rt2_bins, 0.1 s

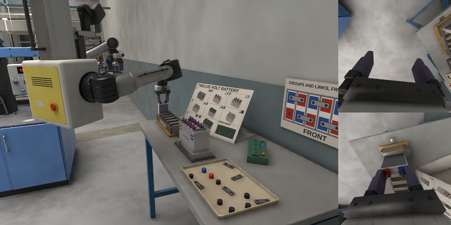R 638 -102 154, 0 0 -100, 78 -63 1, 49. L 548 232 368, 0 0 -100, 0 -100 0, 94. Base. Camera -563 -929 477, 81 52 -27, 54 -84 -3

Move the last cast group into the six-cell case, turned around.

0 128 128 128 128 128 128 158 128 128 128 128 128 128 0 128 128 128
